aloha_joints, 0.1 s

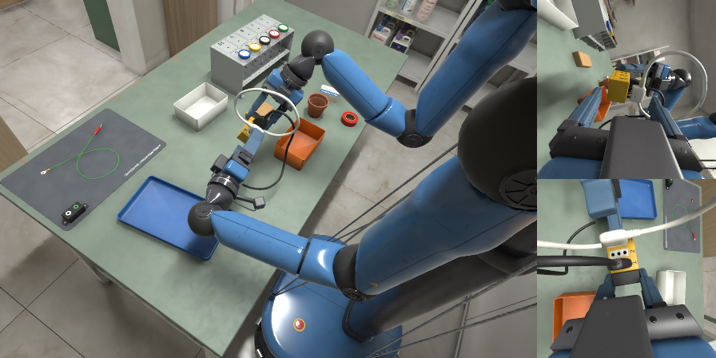R joints -9 -3 123 24 -95 -86, 461 -67 978, 33 46 -83, 90 11 41, 45. L joints 5 -2 87 92 -89 -30, 442 25 978, 12 -99 4, -41 -1 91, 85. Torso joints 735. Base. Camera 219 504 1584, 18 -55 -81, -87 -47 13
[0.091, -0.038, 1.518, 1.612, -1.546, -0.518, 0.90, -0.153, -0.050, 2.151, 0.413, -1.652, -1.502, 0.47, 0.735, 0.000, 0.000, 0.000]

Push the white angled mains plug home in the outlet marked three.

[0.046, -0.037, 1.515, 1.616, -1.500, -0.523, 0.90, -0.151, -0.050, 2.152, 0.417, -1.653, -1.502, 0.37, 0.735, 0.000, 0.000, 0.000]
